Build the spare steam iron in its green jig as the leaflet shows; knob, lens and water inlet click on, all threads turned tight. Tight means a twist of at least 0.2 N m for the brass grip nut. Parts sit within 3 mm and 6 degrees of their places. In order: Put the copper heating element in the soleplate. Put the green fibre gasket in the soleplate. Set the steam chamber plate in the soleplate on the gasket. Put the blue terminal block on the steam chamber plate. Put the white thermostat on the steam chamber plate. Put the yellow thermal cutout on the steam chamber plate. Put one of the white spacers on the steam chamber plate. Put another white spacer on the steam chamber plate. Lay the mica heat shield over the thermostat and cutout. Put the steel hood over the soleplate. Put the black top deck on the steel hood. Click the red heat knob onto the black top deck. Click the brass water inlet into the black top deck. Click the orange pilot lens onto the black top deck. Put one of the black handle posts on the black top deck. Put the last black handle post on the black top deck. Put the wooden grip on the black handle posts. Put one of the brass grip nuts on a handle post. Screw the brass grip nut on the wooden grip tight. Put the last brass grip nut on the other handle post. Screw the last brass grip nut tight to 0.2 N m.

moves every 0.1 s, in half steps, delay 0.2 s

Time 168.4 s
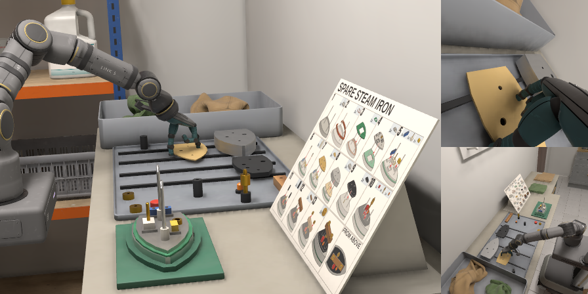C514 R472612703500600500586500552047t513499605i513583605m506537562e388532655

Rt501522500i501479500m500500497
Rt501523500i501479500m500500497
hold
Rm500500497
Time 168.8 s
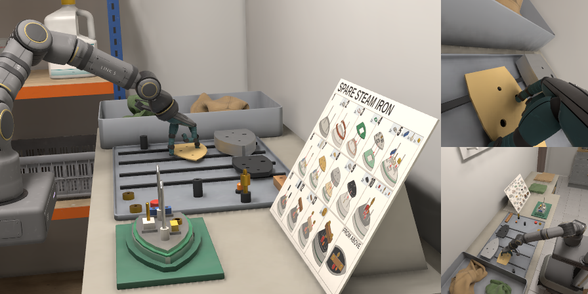C514 R472612703500600500586500552044t513500605i513578606m506537559e388532655

hold
hold
R502484499m500500498
R501468494
R500456474500502500500
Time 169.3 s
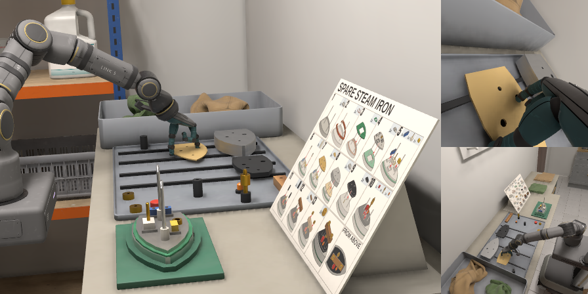C514 R472612703500600500586500552044t513500605i512578606m506537555e388532655

R498454446m500501498
R499454412
R497456386
R495456371
